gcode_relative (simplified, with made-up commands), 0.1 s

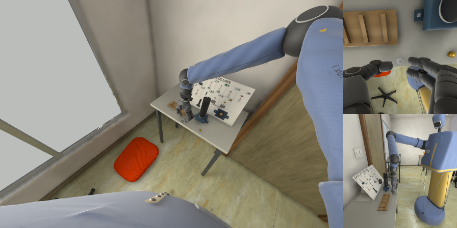R 712 109 41, 0 0 -100, -49 -87 0, 32, tips 0 -28 159, 15 27 160, -15 27 160. Base. Camera 133 22 723, 64 20 -74, 30 -95 0

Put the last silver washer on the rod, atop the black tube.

G91 G1 X-0.3 Y-0.2 Z-5.3 A0.0 B0.0 C2.5 S32.1
